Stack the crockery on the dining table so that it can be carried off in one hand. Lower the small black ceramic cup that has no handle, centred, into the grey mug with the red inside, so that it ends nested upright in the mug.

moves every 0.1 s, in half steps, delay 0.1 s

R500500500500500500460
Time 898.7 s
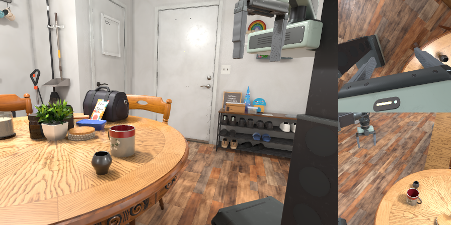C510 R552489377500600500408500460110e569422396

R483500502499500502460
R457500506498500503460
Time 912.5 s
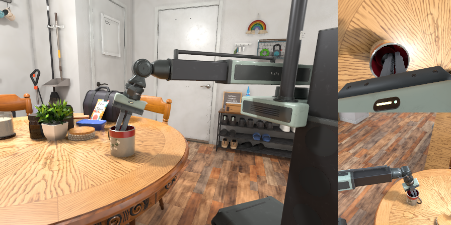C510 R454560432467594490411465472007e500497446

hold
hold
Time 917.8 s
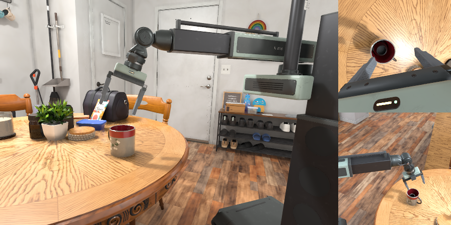C510 R454531432467594490411465472110e500468446

hold
hold
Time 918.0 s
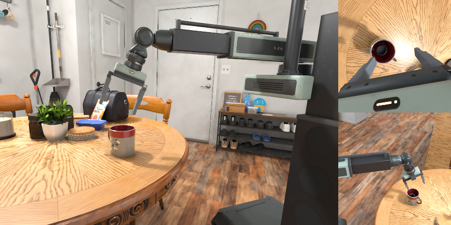C510 R454531432467594490411465472110e500468446

hold
hold
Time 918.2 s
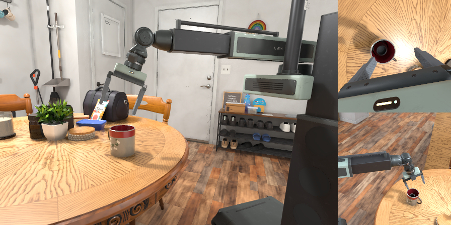C510 R454531432467594490411465472110e500468446

done
